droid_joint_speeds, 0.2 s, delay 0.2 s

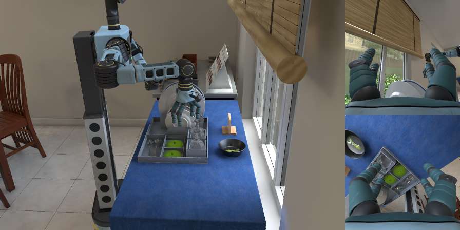R joints 105 101 -107 112 -94 89 -22, 352 -478 1028, 0 0 -100, -84 -55 0, 84, tips 19 -50 131, 19 50 131, -19 50 131, -19 -50 131. L joints 20 61 -84 113 39 79 80, 312 114 1093, 39 -59 71, -83 -55 0, 110, tips 19 63 131, 19 -63 131, -19 -63 131, -19 63 132. Torso joints 782. Base. Camera 194 -1646 1591, 8 90 -42, 99 -10 -4

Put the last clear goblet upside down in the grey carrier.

done
